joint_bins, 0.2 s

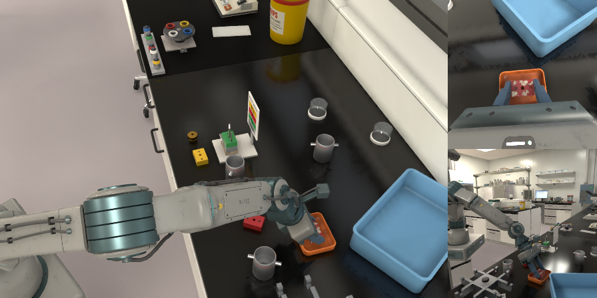R joints 62 55 48 92 -83 27 -123, 654 -348 30, 52 -24 -82, -46 -89 -3, 45. Torso joints 499. Camera 95 -659 937, 46 52 -72, 74 -67 -1

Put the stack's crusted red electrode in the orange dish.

127 129 126 128 126 127 130 81 128
